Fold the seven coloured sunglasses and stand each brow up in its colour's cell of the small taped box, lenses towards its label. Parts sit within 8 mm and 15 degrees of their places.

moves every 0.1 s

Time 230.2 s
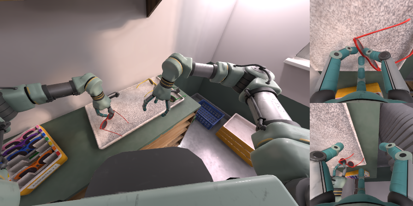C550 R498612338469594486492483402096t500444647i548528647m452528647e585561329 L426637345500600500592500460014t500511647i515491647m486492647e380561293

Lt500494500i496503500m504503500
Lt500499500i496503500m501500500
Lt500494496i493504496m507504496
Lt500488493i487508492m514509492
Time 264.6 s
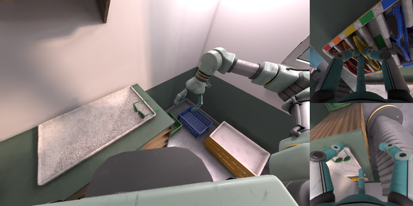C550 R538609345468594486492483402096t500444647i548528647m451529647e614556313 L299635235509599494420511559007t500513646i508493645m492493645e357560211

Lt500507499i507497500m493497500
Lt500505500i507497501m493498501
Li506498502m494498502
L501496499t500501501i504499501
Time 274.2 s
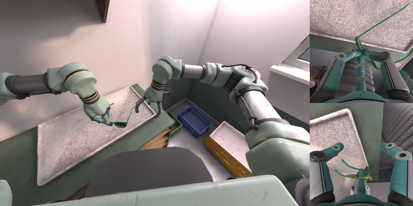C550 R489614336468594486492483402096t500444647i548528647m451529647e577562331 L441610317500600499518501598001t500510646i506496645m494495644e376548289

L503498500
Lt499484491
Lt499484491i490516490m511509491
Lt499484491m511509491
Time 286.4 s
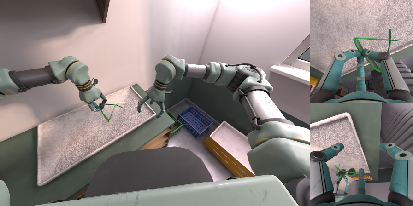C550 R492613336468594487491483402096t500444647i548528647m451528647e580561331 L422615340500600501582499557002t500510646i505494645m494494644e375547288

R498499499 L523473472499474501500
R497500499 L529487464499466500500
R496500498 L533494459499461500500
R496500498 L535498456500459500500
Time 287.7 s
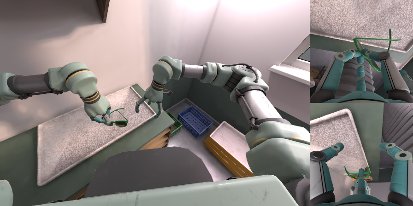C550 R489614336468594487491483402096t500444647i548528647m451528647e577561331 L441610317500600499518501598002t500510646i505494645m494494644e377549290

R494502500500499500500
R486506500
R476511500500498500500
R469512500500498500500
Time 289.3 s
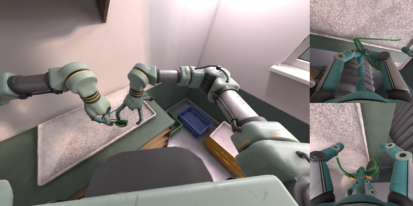C550 R466617329469594485495483402096t500444647i548528647m451528647e555564334 L441610317500600499518501598002t500510646i505494645m494494644e377549290

R492480527
R485481530
R479487528
R478492523
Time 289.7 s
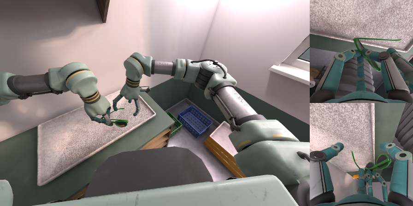C550 R461612339469594485495482402096t500444647i548528647m451528647e549559334 L441610317500600499518501598002t500510646i505494645m494494644e377549290

R484497514
R492498507
hold
hold
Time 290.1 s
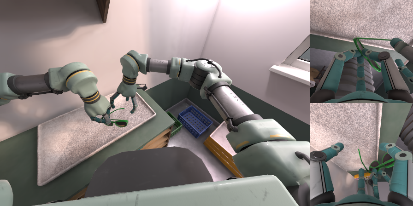C550 R458611342469594485495482402096t500444647i548528647m451528647e545559334 L441610317500600499518501598002t500510646i505494645m494494644e377549290

hold
hold
R493500501
R485502503
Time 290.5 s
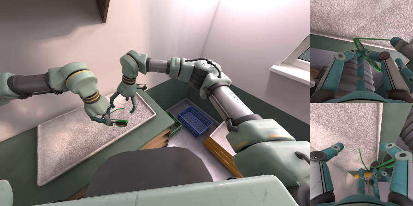C550 R456611342469594485495483402096t500444647i548528647m451528647e544559334 L441610317500600499518501598002t500510646i505494645m494494644e377549290

R479507504
R479513504
R487517500
R497517497
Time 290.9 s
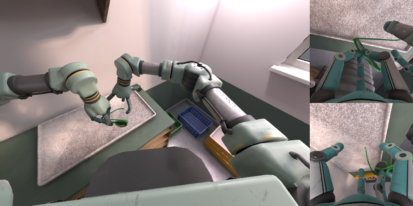C550 R450616343469594485495483402096t500444647i548528647m451528647e537560333 L441610317500600499518501598002t500510646i505494645m494494644e377549290

R511512493
R520505489
R528500483
R531498477500499500500e533508502
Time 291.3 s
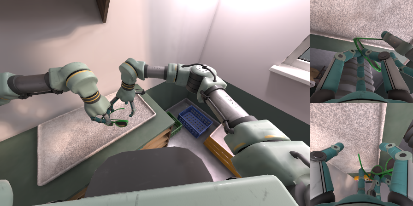C550 R456618340469594485495483402096t500444647i548528647m451528647e542563333 L441610317500600499518501598002t500510646i505494645m494494644e377549290

R529497472e531508501
R523497470e525508500
R514498472e514505500
R507499476e507503500
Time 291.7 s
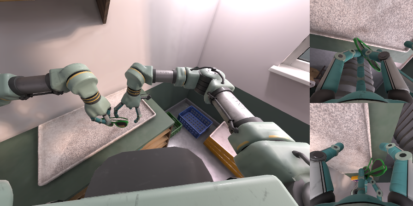C550 R463619331469594485496483402096t500444647i548528647m451528647e551566334 L441611317500600499518501598002t500510646i505494645m494494644e377550290

R503499483
hold
hold
hold
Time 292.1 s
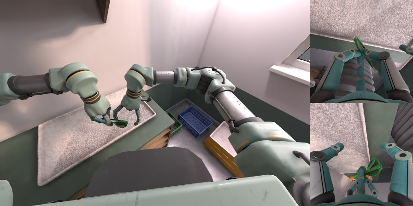C550 R463618328469594485495483402096t500444647i548528647m451527647e552566334 L441610317500600499518501598002t500510646i506494645m494494644e377549290

R503498501
R504496505
R507494512 L499499498501499500500
R510493518 L495499495500498500500
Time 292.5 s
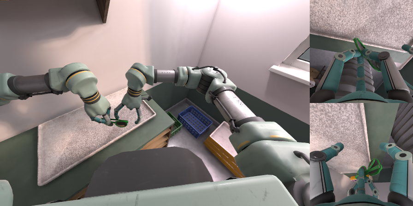C550 R464618330469594485496483402096t500444647i548528647m451528647e552565334 L441610317500600500518500598002t500510646i505494645m494494644e377549290

R512493518 L484500490500496500500
R512494514 L470500483500494500500
R512495507500501500500 L452501475499490499500
R512497502 L437502467499487499500
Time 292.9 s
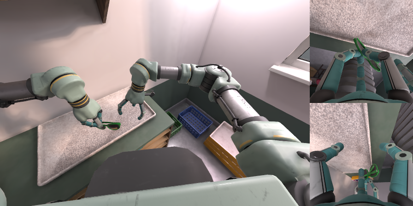C550 R468616335469594485495483402096t500444647i548528647m451528647e555563334 L430611311501600499510501599002t500510646i505494645m494494644e370550281

R513497499 L426503461499485499500
R513498499 L420504458499484499500
R514497500 L418504457498483500500
R514498500500501500500 L418504457498483500500
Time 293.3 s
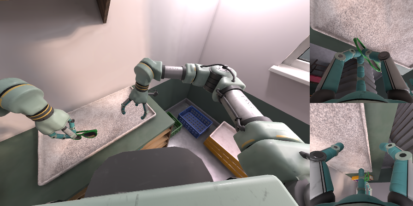C550 R472616336469594485495483402096t500444647i548528647m451528647e560563334 L404613298502600498492502600002t500510646i505494645m494494644e357553251

R515498500 L418503457498483500500
R515498500 L418503457498483500500
R514498499 L418503457498483500500
R514497499 L418504457498483500500e508509435
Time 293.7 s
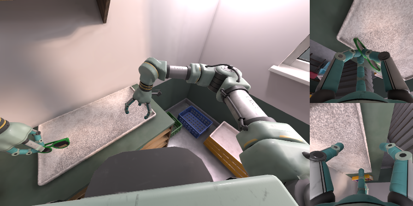C550 R476615336469594485494483402096t500444647i548528647m451528647e564563334 L377614284504600496473505596002t500510646i505494645m494494644e355556221

R514497499500501500500 L417504457498483500500e510510447
R514498500 L417504457498483500500
R514498500 L417503458498484500500
R514498499 L418504458497484501500
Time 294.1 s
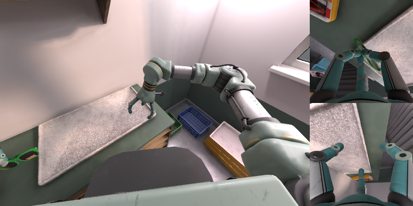C550 R481615336469594486493483402096t500444647i548528647m451528647e568563334 L350616270506600495455507589002t500510646i505494645m494494644e359559204

R514498499 L418504458497484501500e503497490
R514498499500501500500 L417503458497483501500e500498500
R514498500 L417503458498483501500
R514498499 L418503459498483501500
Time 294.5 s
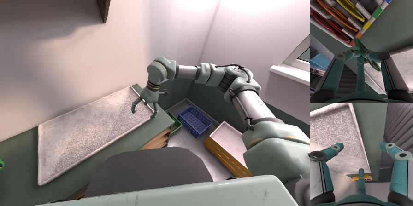C550 R485615337469594486492483402096t500444647i548528647m451528647e572563333 L322618255508599493439510578002t500510646i505494645m494494644e360558202

R513497500 L427502463498485501500
R511498499 L437502469498487501500
R510498500 L446501474498490502500
R508498499 L456501479498492502500
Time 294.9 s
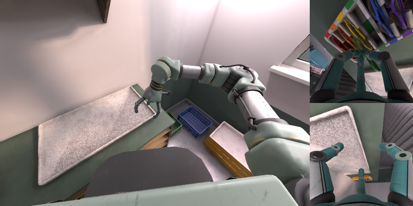C550 R488614337469594486492483402096t500444647i548528647m451528647e576562332 L301619244509599493428511568002t500510646i505494645m494494644e357556211

R507498499500501500500 L463500483498493502500
R506498499 L472500487499494501500
L481499491499496501500
L489498494
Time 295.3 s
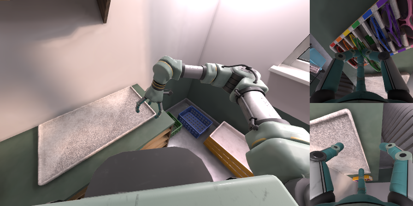C550 R490614337469594486491483402096t500444647i548528647m451528647e578562332 L292620240509599492424512563002t500510646i505494645m494494644e355557226

R502499499
hold
L502498499
hold
hold
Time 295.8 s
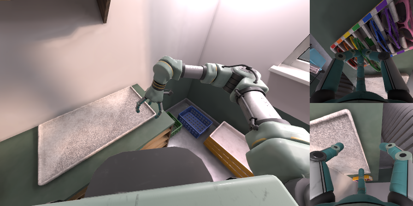C550 R490614337469594486491483402096t500444647i548528647m451528647e578562332 L290620239508599491423512563002t500510646i505494645m494494644e355557231

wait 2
L504501499500499499500e501506523
L504502500e503510537
L503502501499500500500e504512538
L503501502
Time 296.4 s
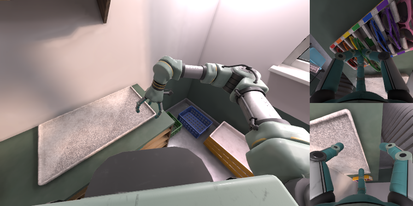C550 R490614337469594486491483402096t500444647i548528647m451528647e578562332 L290621239509599491423513562002t500510646i505494645m494494644e356559240

hold
L503498499
hold
hold
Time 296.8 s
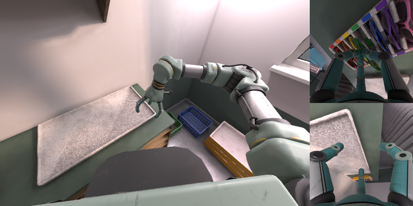C550 R490613337469594486491483402096t500444647i548528647m451528647e578562332 L290620240509599490423513563002t500510646i505494645m494494644e356560242

hold
hold
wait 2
L504498499
L505498500 B499501500
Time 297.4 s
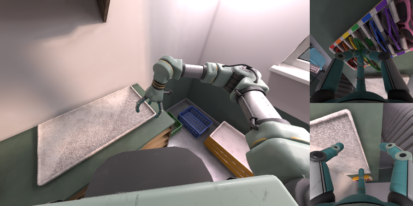C550 R490613337469594486491483402096t500444647i548528647m451528647e578562332 L290620240509599490423513563002t500510646i505494645m494494644e356560242

L505498501 B499502500
B499503500
hold
hold
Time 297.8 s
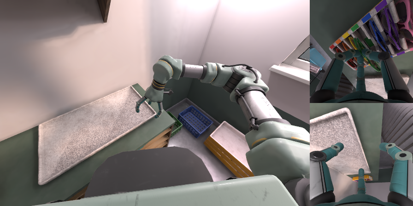C550 R490613337469594486491483402096t500444647i548528647m451528647e578562332 L291621240509599490423513563002t500510646i505494645m494494644e356561245

hold
hold
hold
hold
